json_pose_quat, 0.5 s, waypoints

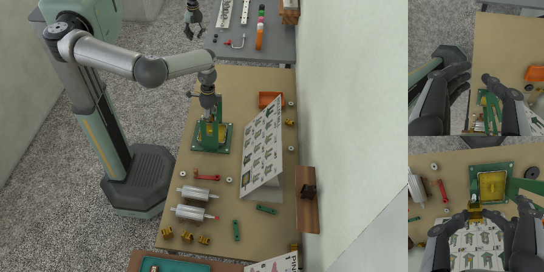R 533 -129 249, -1 0 -100, 1 100 0, 19, tips 0 -20 144, 23 79 145, 0 17 145, -23 78 145. L 391 367 323, 0 -1 -100, 100 0 0, 20, tips 0 20 145, 23 -18 147, 0 -18 147, -23 -18 147. Base. Camera 700 -1045 1277, -13 61 -78, 99 15 -5
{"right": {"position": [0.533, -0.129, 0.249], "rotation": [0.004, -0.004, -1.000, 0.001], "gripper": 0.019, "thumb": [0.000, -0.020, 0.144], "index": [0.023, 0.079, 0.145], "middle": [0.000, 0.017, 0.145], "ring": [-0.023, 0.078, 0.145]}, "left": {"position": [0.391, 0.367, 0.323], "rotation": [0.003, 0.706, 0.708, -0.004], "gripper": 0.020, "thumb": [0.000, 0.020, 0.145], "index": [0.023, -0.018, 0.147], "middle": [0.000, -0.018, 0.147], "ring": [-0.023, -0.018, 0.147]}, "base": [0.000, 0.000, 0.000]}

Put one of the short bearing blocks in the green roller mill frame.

{"right": {"position": [0.533, -0.129, 0.241], "gripper": 0.005, "thumb": [0.000, -0.005, 0.139], "middle": [0.000, -0.005, 0.136]}, "left": {"position": [0.392, 0.367, 0.323], "rotation": [0.007, 0.706, 0.708, 0.002], "thumb": [0.000, 0.019, 0.145], "ring": [-0.023, -0.017, 0.147]}}
